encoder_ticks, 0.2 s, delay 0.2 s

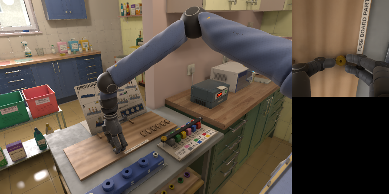R joints 110 9 -125 96 -58 16 -9, 769 45 10, 0 -1 -100, -100 -6 0, 24, tips 0 -24 159, 15 23 160, -15 23 160. Torso joints 677. Base. Camera 107 310 596, 75 -52 -41, -59 -81 -4
3299,2154,629,3135,1394,2235,1951,24,0,-24,159,15,23,160,-15,23,160,677,0,0,2048

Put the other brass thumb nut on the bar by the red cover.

3299,2152,622,3135,1402,2234,1953,18,0,-19,159,15,18,160,-15,18,160,676,0,0,2048
